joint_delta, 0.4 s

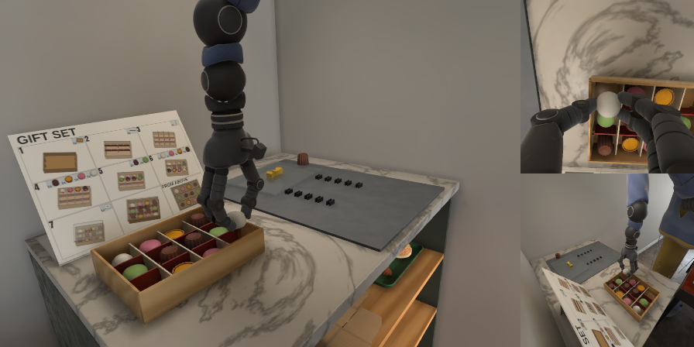R joints 10 132 -64 132 -29 5 72, 248 -707 949, 0 0 -100, 83 56 0, 31, tips 0 -27 176, 15 26 178, -15 26 177. Torso joints 727. Base. Camera 308 -107 1225, -18 -94 -30, -98 21 -6

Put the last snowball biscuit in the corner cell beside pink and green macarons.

R501500496501502499498485t500517494i500485496m500486496 B500500500
